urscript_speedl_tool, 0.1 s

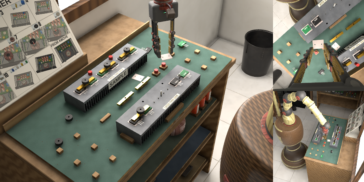R 87 759 1072, 4 99 -14, -96 0 -28, 38. Base. Camera 890, -1 67 74, 100 2 0

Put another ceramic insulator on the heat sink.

speedl(in_tool([0.168, 0.140, 0.018, 0.11, -0.01, -0.71]), a=5)
rq_move(187)
set_base([0.000, 0.000, 0.00])
